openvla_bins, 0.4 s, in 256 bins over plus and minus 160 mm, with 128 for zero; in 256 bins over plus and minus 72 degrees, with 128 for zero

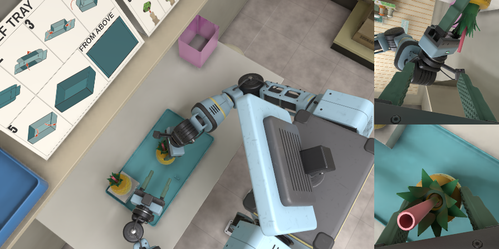R -87 103 1419, -40 38 83, -19 -93 33, 63. L -98 193 1265, 40 -83 39, -91 -38 14, 59. Base. Camera 1495, -2 -33 -94

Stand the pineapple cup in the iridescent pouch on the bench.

141 65 105 128 132 139 131 128 128 128 128 128 128 138 128 128 128
